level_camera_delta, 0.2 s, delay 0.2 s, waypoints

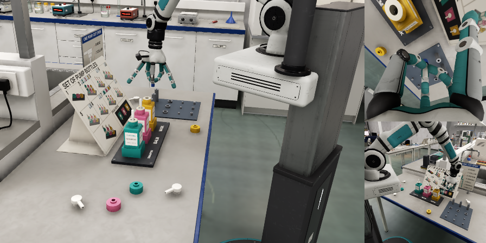R -111 466 1412, -5 99 -11, 3 12 99, 5, tips 0 -10 132, 100 -32 140, 6 8 132, -7 8 132, -93 -30 144. Base. Camera 633, 2 42 91, 100 -4 0

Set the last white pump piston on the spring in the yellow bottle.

R479481406494500502497t500518484i500500500m487485482r513485483l502500501 B500500500
